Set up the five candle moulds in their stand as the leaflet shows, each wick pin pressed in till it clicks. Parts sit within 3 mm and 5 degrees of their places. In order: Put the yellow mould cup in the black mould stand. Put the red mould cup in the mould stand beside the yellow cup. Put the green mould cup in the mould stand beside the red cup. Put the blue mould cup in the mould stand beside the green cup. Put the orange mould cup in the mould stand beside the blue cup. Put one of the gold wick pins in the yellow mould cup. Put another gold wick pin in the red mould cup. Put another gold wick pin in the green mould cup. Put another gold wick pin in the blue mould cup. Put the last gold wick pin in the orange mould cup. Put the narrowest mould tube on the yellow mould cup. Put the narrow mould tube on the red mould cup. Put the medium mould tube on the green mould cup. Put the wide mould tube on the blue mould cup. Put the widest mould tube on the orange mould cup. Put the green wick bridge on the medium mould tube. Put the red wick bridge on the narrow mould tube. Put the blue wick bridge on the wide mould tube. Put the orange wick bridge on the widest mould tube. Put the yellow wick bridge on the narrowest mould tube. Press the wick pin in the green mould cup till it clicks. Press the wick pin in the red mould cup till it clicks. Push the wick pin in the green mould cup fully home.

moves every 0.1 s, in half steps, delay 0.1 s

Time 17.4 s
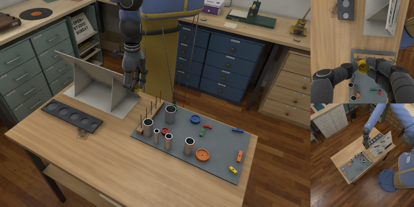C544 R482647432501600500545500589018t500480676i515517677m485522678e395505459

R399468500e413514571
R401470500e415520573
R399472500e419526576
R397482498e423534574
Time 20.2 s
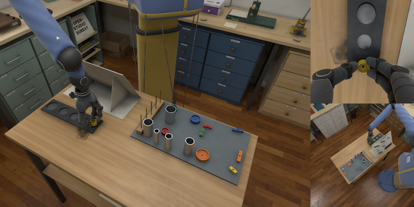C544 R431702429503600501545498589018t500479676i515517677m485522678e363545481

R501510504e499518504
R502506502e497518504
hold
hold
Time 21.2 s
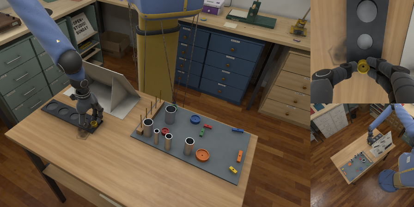C544 R431704429503600501545498589022t500477677i515519678m485524678e362549481

Rt500487500i500515500m500512500
Rt500484500
Rt500484500m500507500
Rt500489499
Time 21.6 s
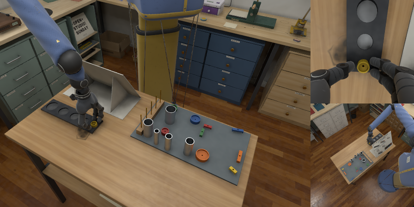C544 R431704429503600501545498589043t500467677i515530678m485533678e362549481

Rt500496500
Rt500504500e495516507
R501492504
R499476506t500505500e487514518
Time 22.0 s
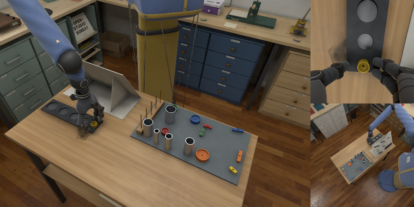C544 R431704429503600501545498589054t500458676i515535678m485535678e362550482

R504456503e485510522
R514438502500496500500e490498515
R528426500500492500500
R553426495500484500500
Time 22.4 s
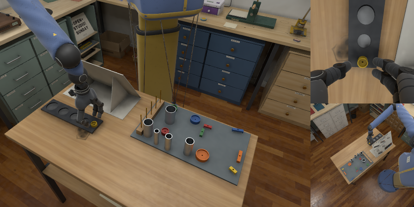C544 R432696429503600501544498590050t500463676i515535678m485535678e358551487

R574436494502476502500
R588446492502470502500
R592458493500468502500e548482442
R592466495500466500500e553482441
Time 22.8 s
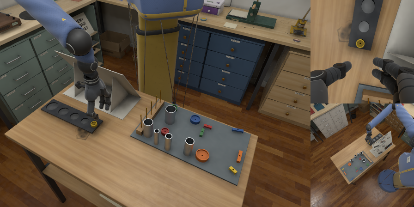C544 R446682428503600501528498596050t500463676i515535678m485535678e363547480

R587472496500466500500e554488443
R583476495500466500500e556490445
R581478495500466500500e560490446
R579480495498466502500e555492451
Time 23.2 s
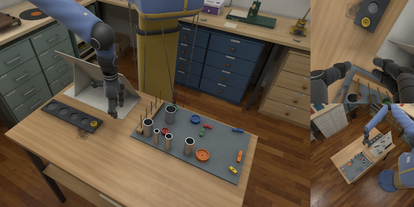C544 R466676426502600501502499600050t500463676i515535678m485535678e376543467

R580480493498466500500e561490452
R579478495500466500500
R581478495500466500500
R583482495498466500500
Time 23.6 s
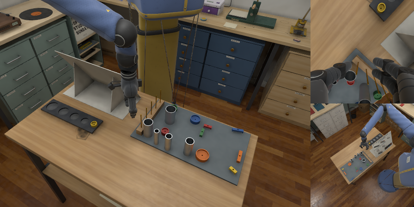C544 R483672424501600501475499597050t500463676i515535678m485535678e390540455

R586484494498466500500
R590492494500466502500e579494454
R594506495500466502500e587494454
R586532494498470500500
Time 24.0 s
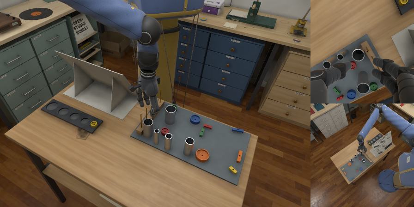C544 R502670422500600501450499587050t500463676i515535678m485535678e407538445

R571554496498474500500
R549570497498480500500
R526576500498486498500
R512566504498494498500e521544493
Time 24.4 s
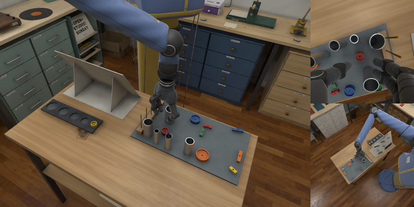C544 R518681420499600501434499575050t500463676i515535678m485535678e425544437

R504546503e508526497
R500522502
R499506504
hold
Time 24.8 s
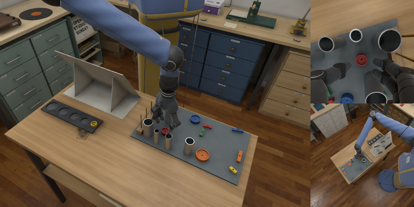C544 R519692420500600500432500573050t500463676i515535678m485535678e428550436

hold
R502514500
R504532499
R504542499
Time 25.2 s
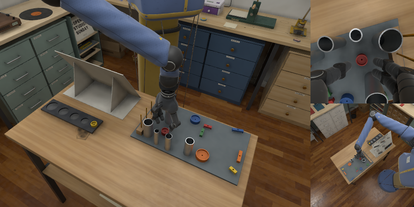C544 R520694420500600500432500573050t500463676i515535678m485535678e428551436

R502540498
R502532500
R502522502
R500510502
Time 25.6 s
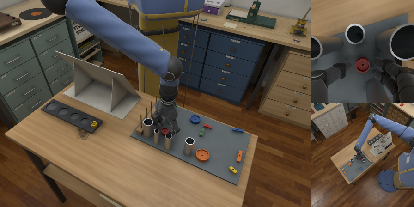C544 R520703419500600500432500573050t500463676i515535678m485535678e431557435

hold
hold
hold
Rt500504500i500496500m500494499
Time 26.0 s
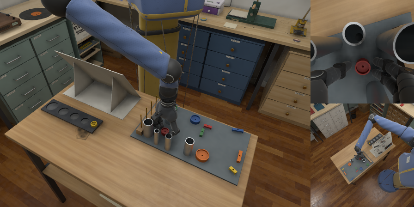C544 R520705419500600500432500573050t500463676i515535678m485535678e431558435

hold
Rt500504501
Rt500504500i500496500m500496500
Rt500505500m500496500
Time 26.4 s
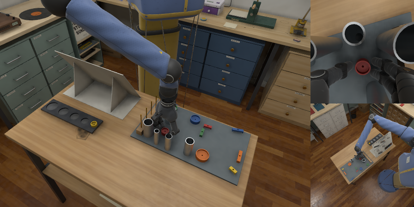C544 R520705419500600500432500573041t500467677i515531677m485530678e431558435

Rt500506500i500496501m500496501
Rt500505500i500496501m500496501
Rt500505500i500496500m500496500
Rt500499500i500495500m500500499
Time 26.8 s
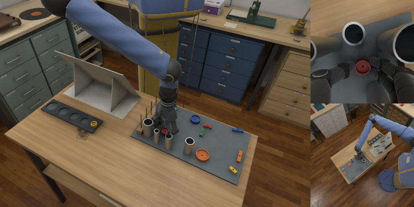C544 R520705419500600500432500573032t500472677i515527678m485527679e431558435

Rt500499500i500495500
Ri500495500
Rt500502499i500499500m500499500
Rt500511497i500495498m500493499
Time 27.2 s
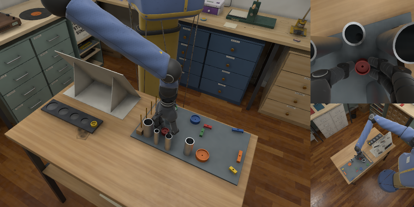C544 R520705419500600500432500573031t500471677i515522678m485527678e431558435

Rt500516494i500491496m500489497
R502486502t500516495i500490496m500489497
R502468502t500516494i500488496m500487496
R502446502
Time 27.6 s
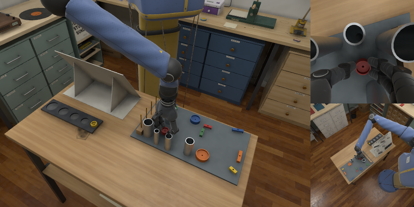C544 R520703419500600500432500573027t500475676i515522678m485526678e430558435

R502426502m500486496e488458502
R499410506500502500500t500517494i500487495m500485495e483446504
R493402505500510500500
R475404509502516502500t500519493i500485495m500484495
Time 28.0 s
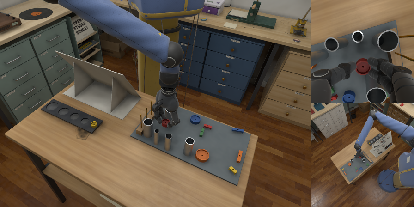C544 R520686420501600499433501574027t500475676i515522677m485526678e427548436

R456410508502520500500t500521492i500484494m500482494
R436430513502526500500t500522491i500483494m500481493e427462532
R415452516502528502500
R407476517502530502500
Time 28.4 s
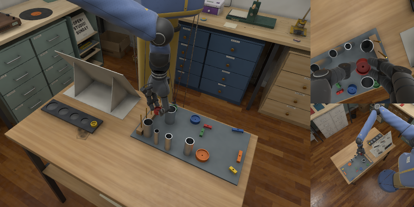C544 R508669421501600499447501585026t500475676i515521677m485526678e414538442

R402500519502532500500
R402512519502534500500t500520493i500485495m500483495
R404518519500534500500t500515495i500489497m500487496e422514554
R404520519500536502500
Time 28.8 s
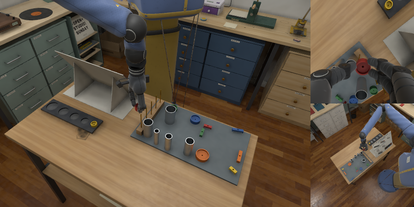C544 R486669425501600500470500595026t500475676i515521677m485526678e393539453

R404518519500536502500i500489496
R404518519502536502500
R404518519502536500500
R404520519500534500500e430512571
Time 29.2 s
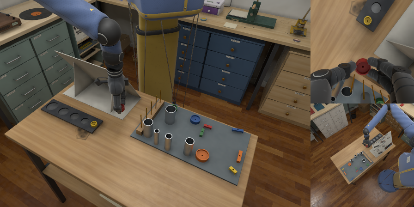C544 R464674429500600500497500600027t500475676i515521678m485526678e376542466

R402520519498534502500
R402518519500532502500
R404520519500530500500
R405524517500530500500
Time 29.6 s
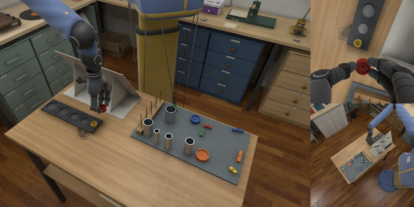C544 R442679432500600500523500597027t500475676i515521677m485526678e361545482

R409530518500526502500
R417538517500522502500
R429550514498518502500
R452554510498512500500e490506517
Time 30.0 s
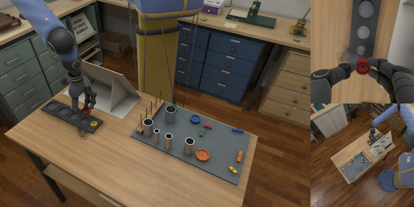C544 R422688436500600501541499591027t500475676i515521677m485526678e351549497

R479550505500506500500t500518494i500487496m500484495e503508496
R498532502t500520493i500485495m500482494e503514494
R501514504t500522491i500484494m500481493
Rt500520493i500485495m500482494
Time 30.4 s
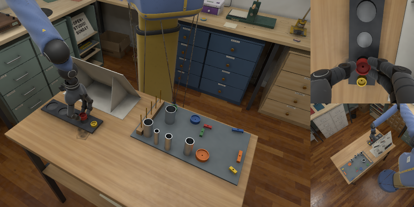C544 R417698436500600501545499589026t500475676i515521678m485526678e351552498

Rt500515495i500489496m500486495
hold
hold
hold
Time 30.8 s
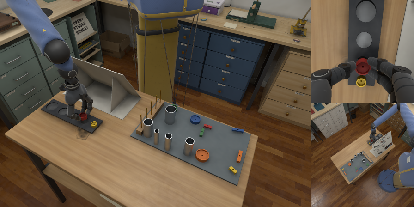C544 R417698437500600500545500589027t500474676i515521677m485525677e351552498

R502496500
hold
hold
hold
R504510503498500498500
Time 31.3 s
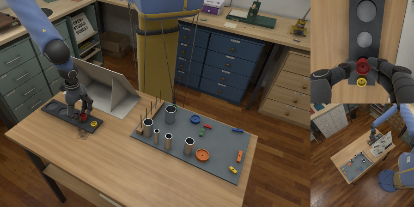C544 R417698436500600500545500589027t500474676i515521677m485525677e351552498

R504522503
R502520502t500516494i500488496m500485495
R502512502t500515495i500489497m500486496
R501510504
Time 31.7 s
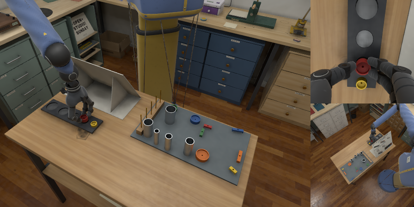C544 R418702436501600500545500589027t500474676i515521677m485525677e352553497

R501508504
hold
R500498502
hold
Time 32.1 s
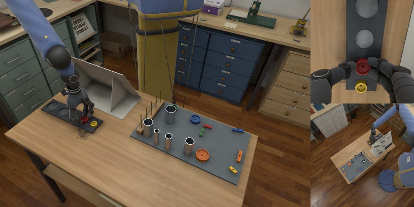C544 R418704436501600500545500589027t500474676i515521678m485526678e352553496

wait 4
R501496504
hold
hold
hold
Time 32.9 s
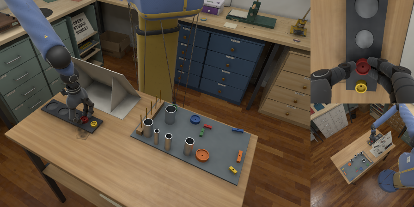C544 R417704436501600500545500589027t500474676i515521678m485526678e352553497

Rt500508498i500494498m500493498
Rt500501500i500499500m500499500
Rt500499500i500502500m500502500
Rt500498500i500503500m500503500
Rt500497500i500504500m500504500
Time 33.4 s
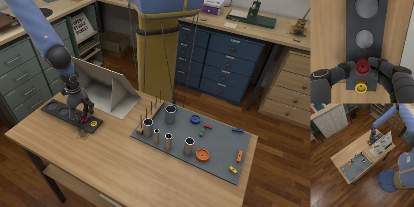C544 R417704436501600500545500589031t500472677i515523678m485527678e352553497

Rt500492500i500511500m500508500
Rt500489500i500514500m500511500
Rm500508500
hold
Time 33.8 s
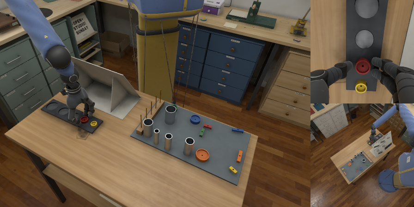C544 R417704436501600500545500589050t500463677i515534678m485536678e352553497

hold
hold
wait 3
R502484502
R501466504
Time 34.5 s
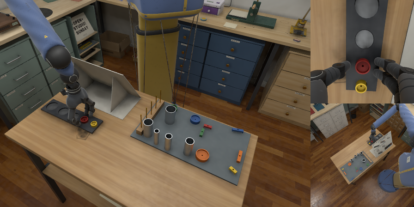C544 R417704436501600500545500589056t500460677i515538678m485538678e352553497

R502444502
R502422502
R501408504
R504400503
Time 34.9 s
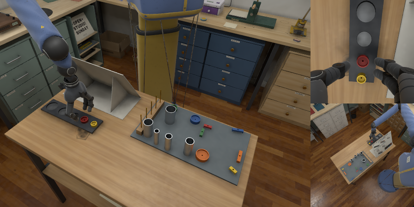C544 R417693437501600499545500589056t500460677i515538678m485539678e349551502

R502394502502502500500
R502394502502504500500
R506394503502506500500
R512396504502506500500
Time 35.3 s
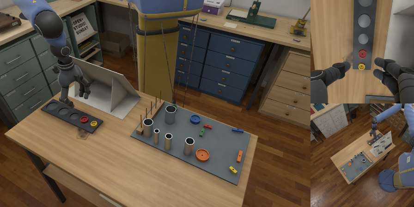C544 R417670437502600499546500589056t500460677i515538678m485539678e345548510

R517410506502506502500
R522434505
R523452505504504501500e508486489
R523458505e506486489
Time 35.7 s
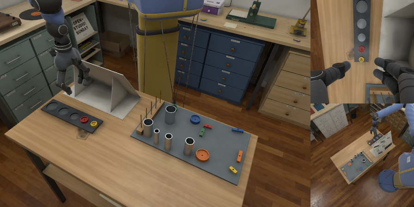C544 R420652437501600499550501587056t500460677i515538678m485539678e344546512

R523460507502502500500
R527464508500504500500
R531468508500504500500
R535472511500504500500
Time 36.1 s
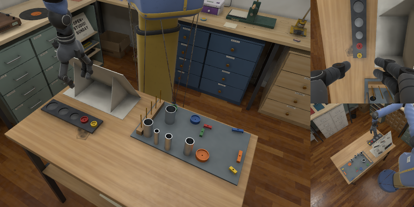C544 R425643438501600500552500585056t500460677i515538678m485539678e345544509

R537472511
R543472510502504500500e515454476
R567472515502506500500e526440459
R596466521502510500500
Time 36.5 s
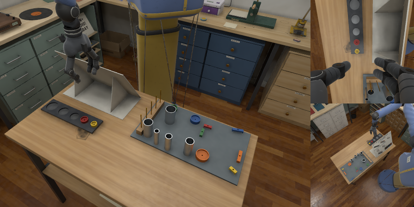C544 R432638440501600499554500584056t500460677i515538678m485539678e347539505

R617466528500512502500
R612480526500510502500
R604490525502510498500e552464434
R600490524502510498500e558464433
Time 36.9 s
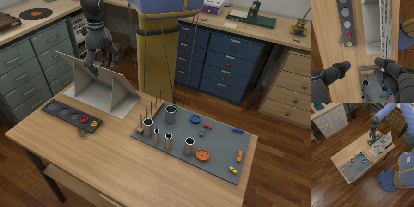C544 R454633444500600499560501580056t500460677i515538678m485539678e359526488

R600488524500510498500e564466434
R602490524500510498500e568470435
R606490525500510498500e574474434
R606490525500510498500e580476436
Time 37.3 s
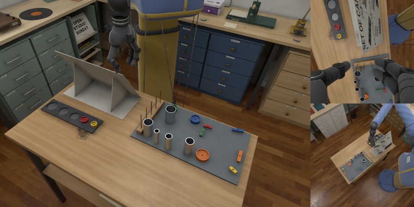C544 R476631449500600499567501575056t500460677i515538678m485539678e376516471

R606488523500510498500e585476439
R602490524502510498500e582478445
R602494524502510498500e588488446
R600500524500510498500e590492450
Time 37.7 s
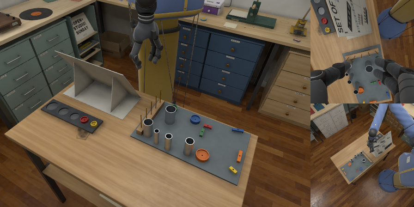C544 R499630453499600500573501569056t500460677i515538678m485539678e398508456

R600514524500510498500e594502450
R594530523500508498500e593516452
R582552520500508498500e585534455
R565572515500508498500e568550461
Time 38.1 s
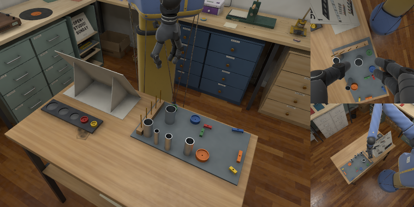C544 R520633458499600500577501563056t500460677i515538678m485539678e422507444

R543586510500508498500e547564468
R525596508498508498500e530576474
R509600505498508498500e515580480
R501600504498506498500e508580485
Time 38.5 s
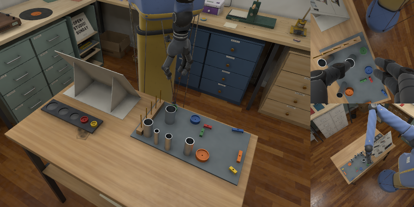C544 R531652460499600500581500558056t500460677i515538678m485539678e438520436

R500600502498504498500e506580489
R500600502e507578491
R500596502498502500500
R500588502
